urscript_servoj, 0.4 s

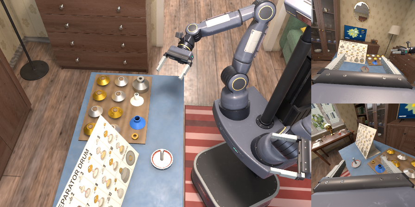R joints 14 -22 -10 122 53 48 94, 392 -261 303, 78 50 -37, 49 -86 -14, 110. L joints 19 -34 -21 116 60 77 89, 299 288 412, 77 -64 -7, -63 -77 8, 110. Torso joints 439. Base. Camera 816 534 1213, -25 -57 -78, -91 41 0
servoj([0.2496, -0.3867, -0.1825, 2.1364, 0.9280, 0.8420, 1.6352]) # right
rq_move(0) # right
servoj([0.3358, -0.5892, -0.3581, 2.0186, 1.0509, 1.3474, 1.5602]) # left
rq_move(0) # left
set_torso([0.439])
set_base([0.000, 0.000, 0.0000])

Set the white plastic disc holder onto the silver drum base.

servoj([0.3320, -0.1574, -0.0604, 2.1784, 0.8615, 0.3400, 1.8450]) # right
